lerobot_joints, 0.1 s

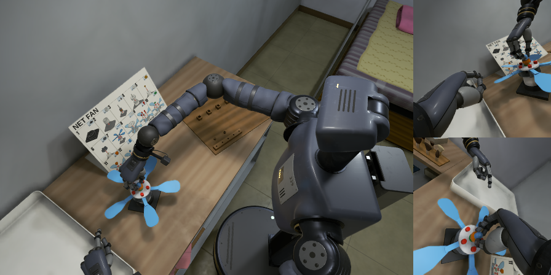R joints 83 26 -93 78 88 -46 -4, 622 -22 170, 0 0 -100, 56 83 0, 12, tips 15 31 125, 24 59 125, 6 57 125, -10 41 63, -22 39 57. L joints 48 41 -46 64 121 -46 -56, 669 213 151, 16 -55 -82, -67 55 -50, 0, tips 33 -78 95, 29 -109 122, 6 -40 64, -10 -37 59, -22 -38 55. Torso joints 724. Base. Camera 358 361 1088, 2 -57 -82, -99 -11 5
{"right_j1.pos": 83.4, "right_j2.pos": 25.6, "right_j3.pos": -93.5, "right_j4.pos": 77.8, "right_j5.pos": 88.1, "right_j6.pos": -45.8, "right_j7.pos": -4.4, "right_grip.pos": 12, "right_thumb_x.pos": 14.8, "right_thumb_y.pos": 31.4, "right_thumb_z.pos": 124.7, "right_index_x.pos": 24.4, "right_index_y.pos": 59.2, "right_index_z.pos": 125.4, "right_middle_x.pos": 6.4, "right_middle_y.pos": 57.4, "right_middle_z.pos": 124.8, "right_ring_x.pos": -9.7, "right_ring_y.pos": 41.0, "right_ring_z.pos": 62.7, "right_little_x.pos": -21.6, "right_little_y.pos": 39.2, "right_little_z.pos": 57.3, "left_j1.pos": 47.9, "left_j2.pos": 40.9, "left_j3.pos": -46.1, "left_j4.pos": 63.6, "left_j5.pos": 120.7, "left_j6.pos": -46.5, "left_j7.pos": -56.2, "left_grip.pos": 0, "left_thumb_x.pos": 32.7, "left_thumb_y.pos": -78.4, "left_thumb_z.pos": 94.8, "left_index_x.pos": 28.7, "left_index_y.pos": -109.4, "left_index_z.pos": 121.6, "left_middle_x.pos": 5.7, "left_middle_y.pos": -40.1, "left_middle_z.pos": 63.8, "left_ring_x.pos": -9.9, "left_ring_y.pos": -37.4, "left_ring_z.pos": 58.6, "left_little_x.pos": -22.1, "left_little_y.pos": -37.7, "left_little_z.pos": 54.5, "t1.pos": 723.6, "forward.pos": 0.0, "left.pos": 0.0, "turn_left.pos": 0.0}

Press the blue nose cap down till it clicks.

{"right_j1.pos": 83.2, "right_j2.pos": 25.4, "right_j3.pos": -93.5, "right_j4.pos": 77.5, "right_j5.pos": 88.1, "right_j6.pos": -45.7, "right_j7.pos": -4.6, "right_grip.pos": 0, "right_thumb_x.pos": 15.6, "right_thumb_y.pos": 36.9, "right_thumb_z.pos": 123.6, "right_index_x.pos": 23.8, "right_index_y.pos": 56.7, "right_index_z.pos": 124.7, "right_middle_x.pos": 6.3, "right_middle_y.pos": 55.7, "right_middle_z.pos": 124.0, "right_ring_x.pos": -9.8, "right_ring_y.pos": 40.6, "right_ring_z.pos": 63.0, "right_little_x.pos": -20.6, "right_little_y.pos": 39.2, "right_little_z.pos": 56.3, "left_j1.pos": 47.9, "left_j2.pos": 40.9, "left_j3.pos": -46.1, "left_j4.pos": 63.5, "left_j5.pos": 120.7, "left_j6.pos": -46.5, "left_j7.pos": -56.3, "left_grip.pos": 0, "left_thumb_x.pos": 33.3, "left_thumb_y.pos": -78.4, "left_thumb_z.pos": 95.2, "left_index_x.pos": 28.7, "left_index_y.pos": -109.5, "left_index_z.pos": 121.6, "left_middle_x.pos": 5.4, "left_middle_y.pos": -40.0, "left_middle_z.pos": 64.3, "left_ring_x.pos": -10.0, "left_ring_y.pos": -37.5, "left_ring_z.pos": 58.8, "left_little_x.pos": -21.8, "left_little_y.pos": -37.7, "left_little_z.pos": 54.7, "t1.pos": 723.6, "forward.pos": 0.0, "left.pos": -0.1, "turn_left.pos": 0.0}
